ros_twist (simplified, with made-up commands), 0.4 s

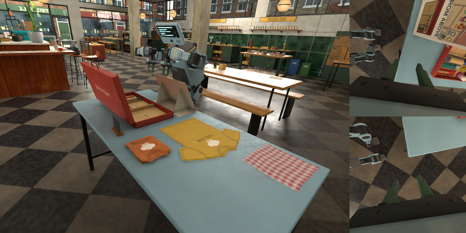R 352 -184 202, 14 1 -99, 99 0 14, 47. L 404 142 222, 15 0 -99, 99 0 15, 46. Base. Camera 1568 1537 588, -63 -66 -41, -74 67 4

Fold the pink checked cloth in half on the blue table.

right_twist: {linear: {x: 0.000, y: 0.000, z: 0.000}, angular: {x: 0.00, y: 0.00, z: 0.00}}
right_gripper: {position: 0.047}
left_twist: {linear: {x: 0.000, y: 0.000, z: 0.000}, angular: {x: 0.00, y: 0.00, z: 0.00}}
left_gripper: {position: 0.046}
cmd_vel: {linear: {x: 0.000, y: 0.023}, angular: {z: -0.052}}
